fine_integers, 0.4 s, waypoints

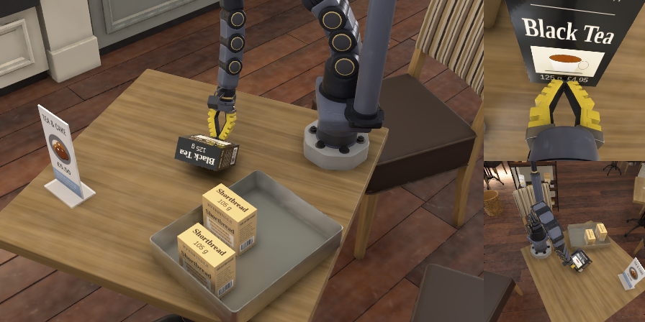R 292 25 813, 14 33 -94, 93 -37 1, 0. Camera 194 1267 1776, 3 -76 -65, -100 -4 1
29190,2464,81343,-24076,-16346,-4455,0

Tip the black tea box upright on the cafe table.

28965,1848,80137,-23457,-15906,-5561,0
